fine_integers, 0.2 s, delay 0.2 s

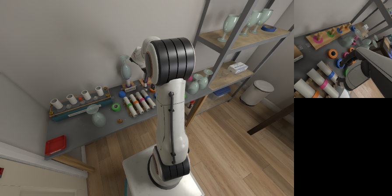R 565 -171 143, -20 21 -96, 20 -95 -25, 42, tips 21 35 177, 33 98 178, 9 98 178, -14 57 94, -30 55 84. Base. Camera 11 122 763, 58 -28 -76, -44 -90 0
56482,-17125,14267,-28752,-3268,2525,4237,2090,3450,17685,3331,9786,17784,855,9848,17812,-1425,5683,9374,-3033,5550,8449,0,0,0

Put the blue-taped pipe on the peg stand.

58980,-14439,9917,-28697,-1386,2698,4259,2100,3424,17688,3330,9799,17785,853,9868,17819,-1502,5706,9345,-2988,5554,8451,-2,1,1
